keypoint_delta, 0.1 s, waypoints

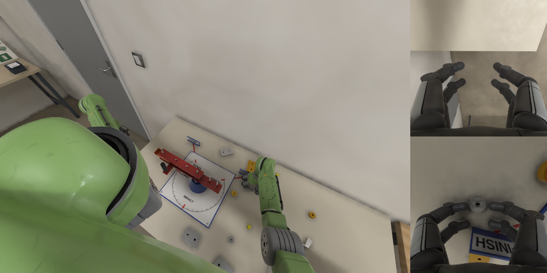R 271 867 301, 0 100 -1, -98 0 20, 30, tips 18 -23 131, 18 23 131, -18 24 130, -18 -23 130. L -475 675 492, 0 100 0, -54 0 -84, 51, tips 19 34 146, 18 -34 147, -18 -34 147, -18 34 146. Base. Camera 868, 0 79 61, 100 0 0

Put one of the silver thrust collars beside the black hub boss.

R501499500488501503510501498t500505499i500493500m500493500r500507500 L499501501499499495503499503t500500500i500499500m500500500r500500500 B500500500
